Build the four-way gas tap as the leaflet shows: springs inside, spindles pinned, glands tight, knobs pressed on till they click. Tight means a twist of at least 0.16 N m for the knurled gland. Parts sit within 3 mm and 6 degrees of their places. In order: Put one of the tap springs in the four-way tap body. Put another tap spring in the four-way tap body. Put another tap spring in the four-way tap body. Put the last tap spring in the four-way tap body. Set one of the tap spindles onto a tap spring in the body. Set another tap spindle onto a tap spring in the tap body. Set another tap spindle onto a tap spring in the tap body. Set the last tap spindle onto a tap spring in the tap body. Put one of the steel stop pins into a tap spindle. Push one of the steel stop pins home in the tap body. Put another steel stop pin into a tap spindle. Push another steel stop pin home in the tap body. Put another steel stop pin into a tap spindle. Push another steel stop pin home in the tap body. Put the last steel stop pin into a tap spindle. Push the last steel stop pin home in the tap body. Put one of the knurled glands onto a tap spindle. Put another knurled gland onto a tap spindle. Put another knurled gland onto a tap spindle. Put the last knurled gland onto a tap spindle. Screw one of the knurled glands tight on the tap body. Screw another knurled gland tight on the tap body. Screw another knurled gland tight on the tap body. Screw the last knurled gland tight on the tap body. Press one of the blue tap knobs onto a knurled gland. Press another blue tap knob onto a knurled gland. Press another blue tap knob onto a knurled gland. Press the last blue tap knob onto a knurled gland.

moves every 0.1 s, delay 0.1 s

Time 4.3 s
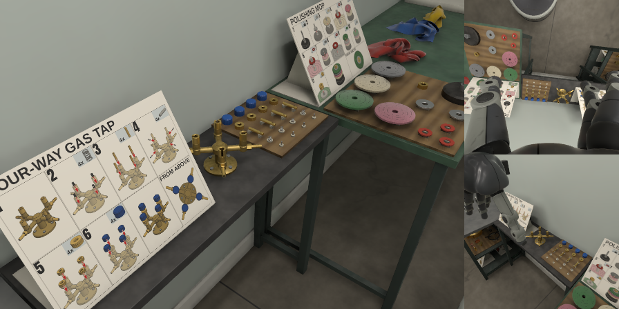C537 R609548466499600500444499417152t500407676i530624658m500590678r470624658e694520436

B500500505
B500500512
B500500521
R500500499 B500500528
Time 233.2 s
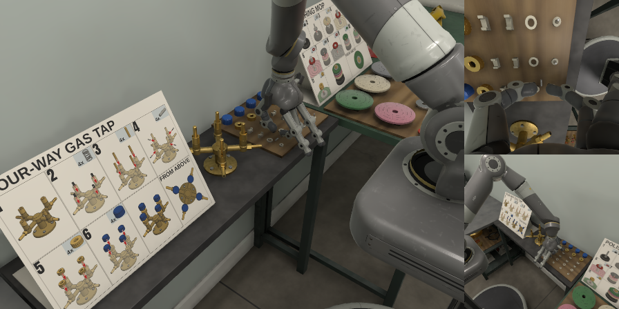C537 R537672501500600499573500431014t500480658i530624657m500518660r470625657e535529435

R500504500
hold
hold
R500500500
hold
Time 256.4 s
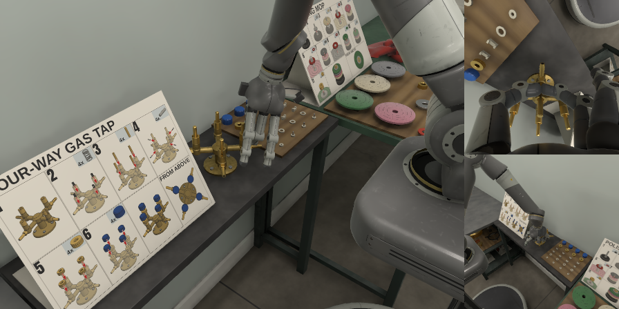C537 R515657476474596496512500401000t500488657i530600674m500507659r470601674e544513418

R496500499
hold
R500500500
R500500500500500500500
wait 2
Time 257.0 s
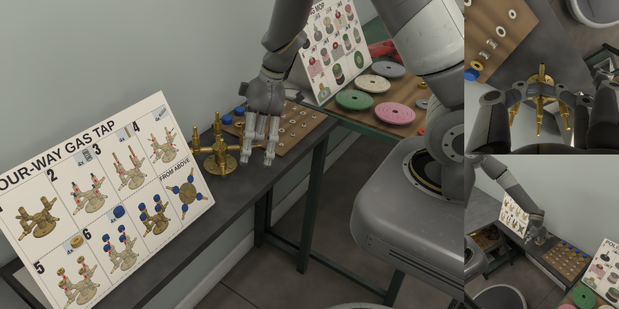C537 R515657476474596496512500401000t500488657i530600674m500507659r470601674e544513418

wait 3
R499499499
hold
hold
R499500500
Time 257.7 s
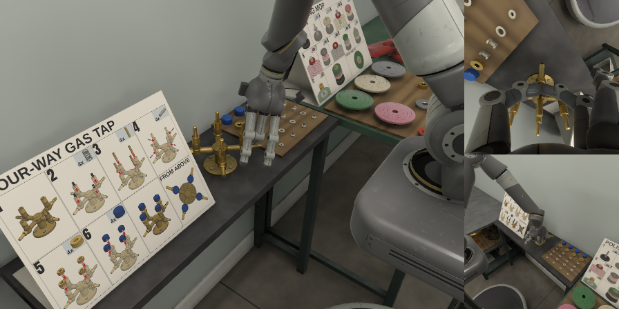C537 R515657476474596496512500401000t500488657i530600674m500507659r470601674e544512418

hold
hold
R499499500
R499498500
R499498500
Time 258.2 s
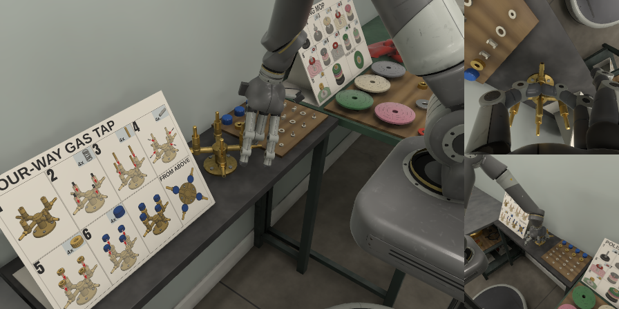C537 R515657476474596496512500401000t500488657i530600674m500507660r470601674e544512418

R499498500
hold
R499498500
hold
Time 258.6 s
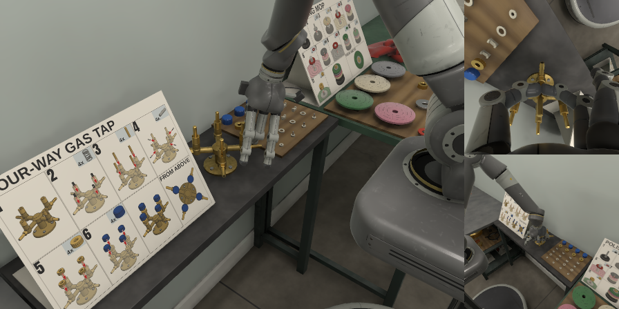C537 R515656476474596496512500401000t500488657i530600674m500507660r470601674e544512418

hold
R499499500
hold
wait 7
R499499500500500499500
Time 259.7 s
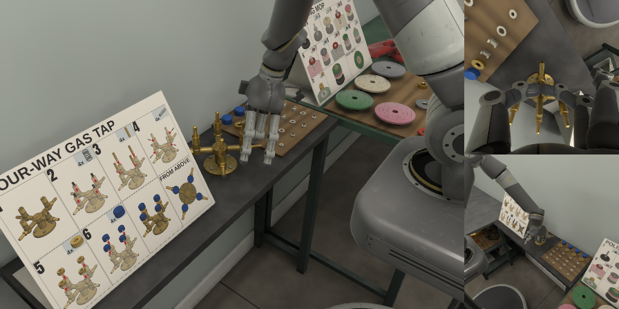C537 R515656476474596496512500401000t500488657i530600674m500507660r470601674e544512418

R499498500500500498500
R499498500500500498500
R499498501500500497500
R499498501501500496500
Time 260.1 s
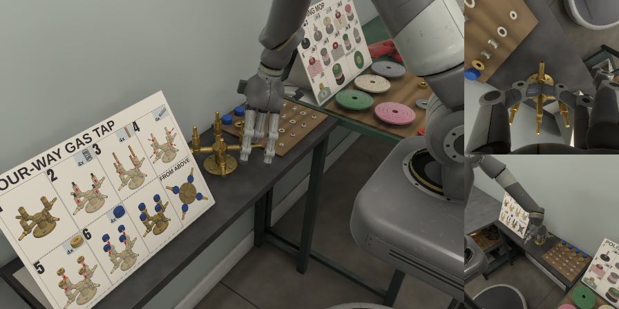C537 R515655476477597496512499401000t500488657i530600674m500507660r470601674e543512416

R499499500501500496500
R499498500501500497500
R499498500500500497500
R499498500500500496500
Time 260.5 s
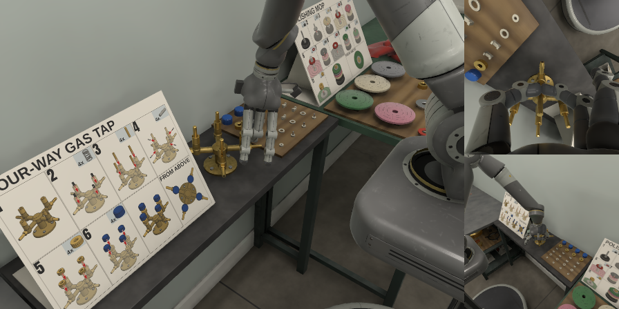C537 R515655476482598497512499401000t500488657i530600674m500507660r470601674e541513413

R499499500501500496500
R499499500501500497500
R499499500500500498500
hold
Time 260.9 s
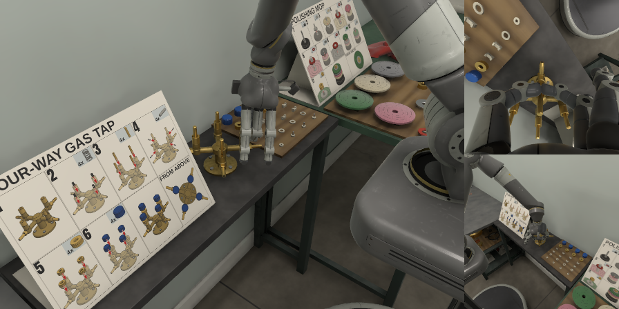C537 R515654476487599498512499401000t500488657i530600674m500507660r470601674e539514411

hold
hold
hold
hold
hold
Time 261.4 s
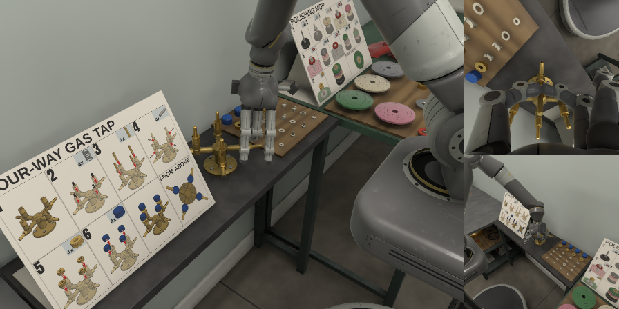C537 R515654476487599497512499401000t500488657i530600674m500507660r470601674e538514411

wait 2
R499499500501500499500
R499499500501500498500
R498498500500500497500
R498498501500500497500
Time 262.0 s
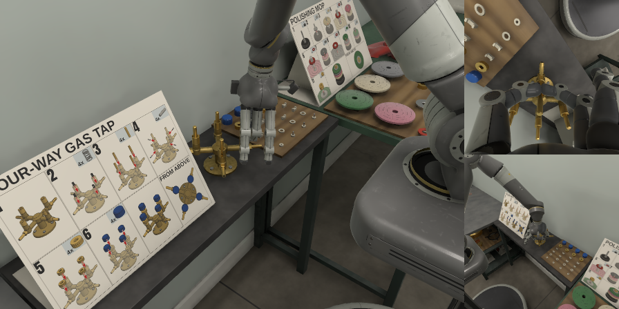C537 R515654476489599498512499401000t500488657i530600674m500507660r470601674e537515410

R498498500501500496500
R498498500501500496500
R498498501500500497500
R498498501500500497500
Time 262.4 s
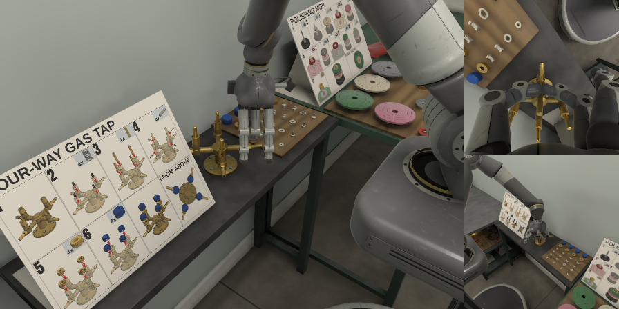C537 R515654476495600499512499401000t500488657i530600674m500507660r470601674e535516408

R498499500501501497500
R498499500501500498500
hold
R498499501500500500500
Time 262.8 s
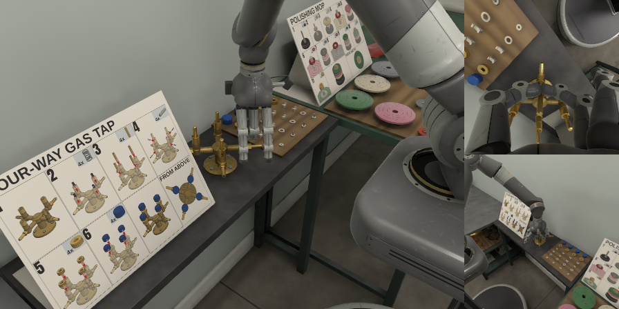C537 R515653476498600499512499401000t500488657i530600674m500507660r470601674e533517406

R497499500
hold
hold
hold
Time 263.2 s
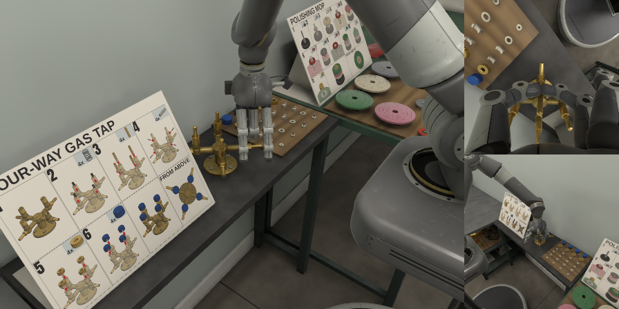C537 R515653476498600499512499401000t500488657i530600674m500507660r470601674e533517406

R496499500
hold
R500500500
hold
R499499500
hold
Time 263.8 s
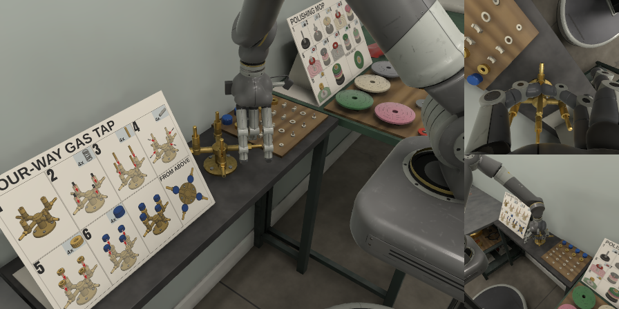C537 R515653476498600499512499401000t500488657i530600674m500507660r470601674e533517406

hold
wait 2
R499499501
hold
hold
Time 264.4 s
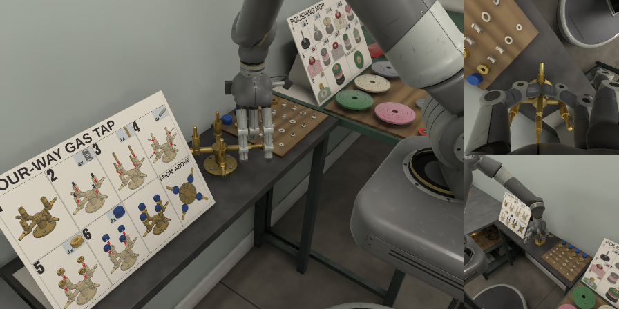C537 R515653476498600499512499401000t500488657i530600674m500507660r470601674e533517406

hold
Rm500495498
Rt500505497i500501500m500492495
R499500500t500506496i500499501m500490494r500498501
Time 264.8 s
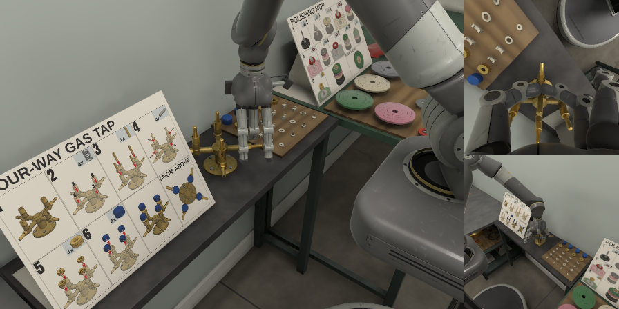C537 R515653476498600499512499401000t500488657i530600674m500507660r470601674e533517406

Ri500497501r500497501
R499501500t500507496m500489494
Ri500497501r500497501
Ri500498501r500497501
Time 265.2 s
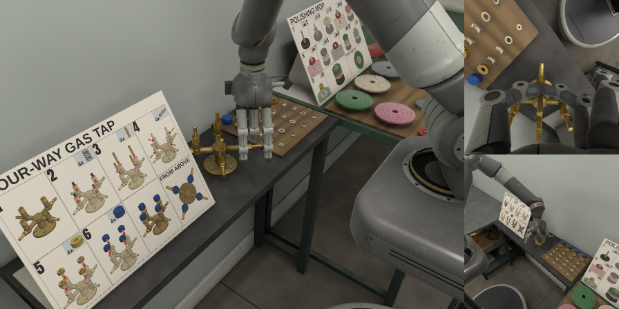C537 R515654476498600499512499401000t500488657i530597675m500507660r470597675e533517406

R498500500
hold
hold
hold
R497500500
hold
hold
hold
R496500500
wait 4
R495500500
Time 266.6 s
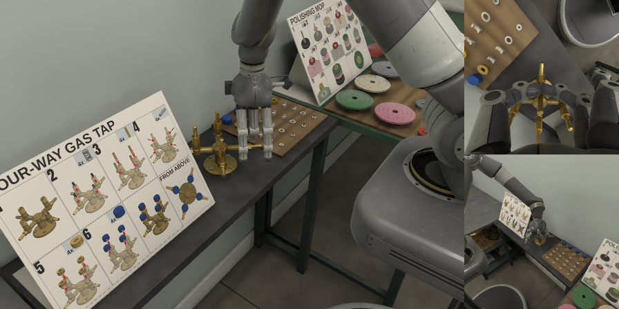C537 R515654476498600499512499401000t500489657i530596676m500507660r470595676e533517406

hold
hold
hold
hold
R494500500
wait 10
R495500499
R496500499
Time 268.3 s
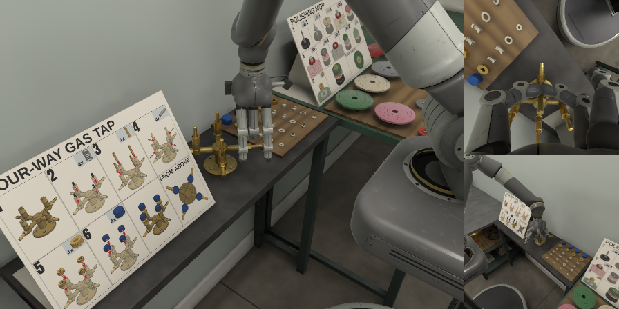C537 R515654476498600499512499401000t500488657i530596676m500507660r470595676e533517406

R497500499
R499500499
R499500499500500502500
R500502499499500504500
R500503500499500505500
